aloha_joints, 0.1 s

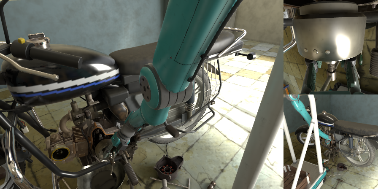R joints 20 22 26 51 -49 -37, 820 -45 377, 35 49 -80, -19 -79 -58, 30. Camera 257 211 1039, 65 -57 -49, -68 -73 -5
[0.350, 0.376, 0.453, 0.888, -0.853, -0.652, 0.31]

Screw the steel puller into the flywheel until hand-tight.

[0.355, 0.375, 0.456, 0.890, -0.860, -0.656, 0.43]
